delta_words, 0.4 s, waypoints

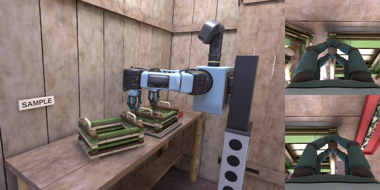R 93 301 1312, 0 100 0, 56 0 83, 0, tips 19 -5 131, 19 6 131, -19 6 131, -19 -5 131. L -42 301 1114, 0 100 0, 56 -1 83, 0, tips 19 5 130, 19 -5 131, -19 -6 131, -19 4 131. Base. Camera 437, 1 19 98, 100 -4 0

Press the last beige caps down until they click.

R up 7 cw 1 open 14t500490500i500509500m500509500r500490500 L up 7 tipnear 1 open 14t500510501i500490500m500491500r500510500 B500500500
